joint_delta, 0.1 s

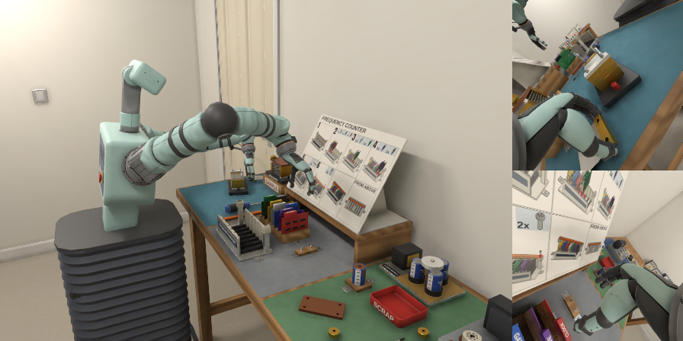R joints 134 80 -126 107 -130 105 -96, 510 -386 192, 0 0 -100, 31 -95 0, 66, tips 13 0 105, 18 78 105, 3 78 105. L joints 64 39 -27 56 128 -117 -43, 585 226 17, 0 0 -100, 18 98 0, 51, tips 13 -6 105, 17 -69 105, 3 -70 105. Torso joints 211. Base. Camera -73 -1383 658, 37 87 -33, 91 -40 -2

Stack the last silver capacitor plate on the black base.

R500501500501500500500501t500500500i500500500m500500500 L522528494540543477560485t501480498i500513498m500507499 B500500500
